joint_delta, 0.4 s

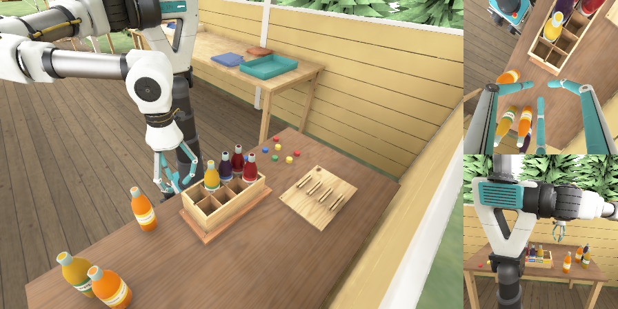R joints 85 57 -93 118 84 -84 54, 516 -245 263, 0 1 -100, 99 13 0, 37, tips 0 -25 199, 21 12 199, -22 12 199. Torso joints 486. Base. Camera 937 -351 721, -62 44 -66, 57 82 2

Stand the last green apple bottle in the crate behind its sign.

R500597495443508516346499t500500500i500500500m500500500 T501 B500500500
